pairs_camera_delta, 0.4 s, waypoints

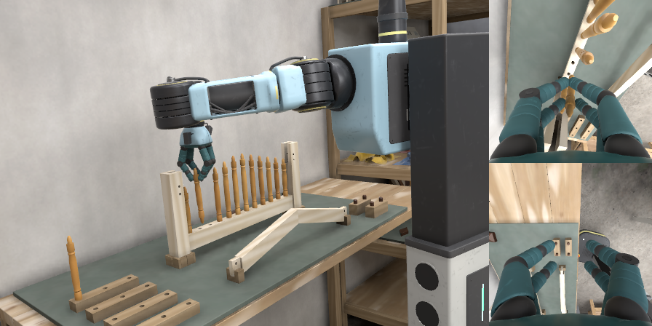R 500 -149 1544, 9 98 18, 72 6 -69, 43, tips 19 -30 131, 19 30 131, -19 30 131, -19 -30 131. L -124 32 1273, 9 98 17, 91 -1 -41, 0, tips 19 4 130, 19 -9 130, -19 -15 131, -19 14 131. Base. Camera 485, -8 -98 -18

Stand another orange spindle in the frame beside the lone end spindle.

R: position x=+0 y=+0 z=+0 rotation rx=-0.1 ry=+0.0 rz=+0.0 grip=+1 thumb thumb_x=+0 thumb_y=+0 thumb_z=+0 index index_x=+0 index_y=+1 index_z=+0 middle middle_x=+0 middle_y=+1 middle_z=+0 ring ring_x=+0 ring_y=-1 ring_z=+0 | L: position x=-3 y=+3 z=+2 rotation rx=+0.4 ry=-0.2 rz=+0.4 thumb thumb_x=+0 thumb_y=-3 thumb_z=-1 index index_x=+0 index_y=+3 index_z=-2 middle middle_x=+0 middle_y=+4 middle_z=-1 ring ring_x=+0 ring_y=-5 ring_z=-1 | base forward=+0 left=+0 turn_left=+0.0
